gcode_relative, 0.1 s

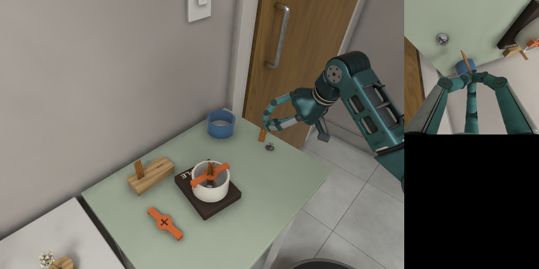R 444 -170 111, 74 12 -67, 49 58 65, 0, tips 0 -6 153, 9 5 152, -6 4 152. Camera 350 416 558, 34 -67 -66, -89 -46 1

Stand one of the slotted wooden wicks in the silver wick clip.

G91 G1 X-6.2 Y-6.4 Z-3.5 A0.1 B-0.1 C-1.7 S0.6
